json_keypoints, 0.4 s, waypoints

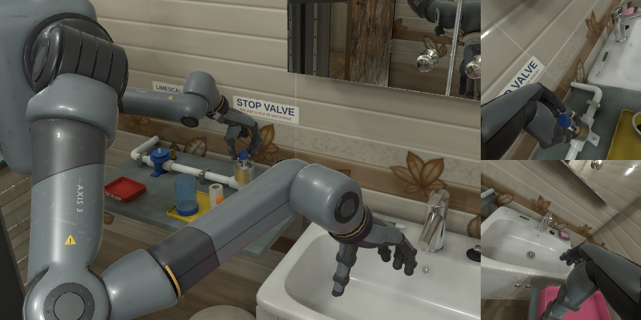R 389 -425 216, 0 1 -100, 100 0 0, 96, tips 17 -13 122, 29 106 123, 6 107 125, -18 107 121. L 568 184 125, 0 2 -100, -100 7 0, 33, tips 17 -21 124, 26 -71 124, 6 -71 125, -13 -41 65. Base. Camera -158 -917 819, 48 74 -48, 82 -57 -5
{"right": {"points": [388.7, -425.8, 335.7, 331.3, -424.8, 215.4, 447.3, -424.7, 216.0], "thumb": [16.8, -12.7, 121.9], "index": [29.1, 106.0, 123.5], "middle": [5.6, 107.0, 124.6], "ring": [-18.0, 106.8, 121.1]}, "left": {"points": [567.9, 181.6, 245.3, 541.6, 185.9, 125.3, 594.6, 182.2, 125.3], "thumb": [16.8, -21.4, 123.8], "index": [25.7, -71.1, 124.5], "middle": [5.6, -71.1, 124.7], "ring": [-13.2, -40.9, 65.0]}, "base": [0.0, 0.0, 0.000]}

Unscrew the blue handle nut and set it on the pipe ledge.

{"right": {"points": [388.9, -425.7, 335.5, 331.4, -424.7, 215.3, 447.4, -424.7, 215.8]}, "left": {"points": [566.9, 181.8, 246.1, 549.7, 202.4, 126.2, 584.8, 163.4, 126.0], "thumb": [17.0, -21.8, 124.0], "index": [25.6, -71.4, 124.4], "middle": [5.6, -71.0, 124.8], "ring": [-13.2, -40.1, 66.4]}, "base": [0.0, 0.0, -0.001]}
